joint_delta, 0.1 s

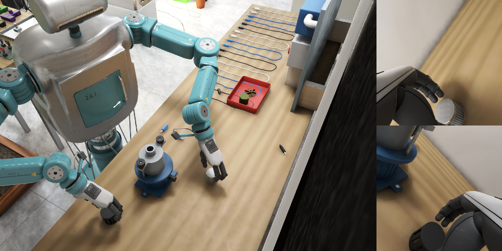R joints 89 67 -92 123 52 -53 47, 497 -240 52, -1 0 -100, 94 35 0, 60, tips 15 9 124, 22 84 125, 4 85 126. L joints 92 27 -93 86 50 -61 62, 631 100 44, 0 0 -100, -99 15 0, 52, tips 15 -13 124, 21 -80 126, 4 -80 125. Torso joints 230. Camera 1016 -354 920, -50 46 -73, 70 71 -3

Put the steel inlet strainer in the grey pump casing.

R499495474493475519516489t500506500i500496500m500496500 L485495496490484513505490t500495500i500504500m500504500
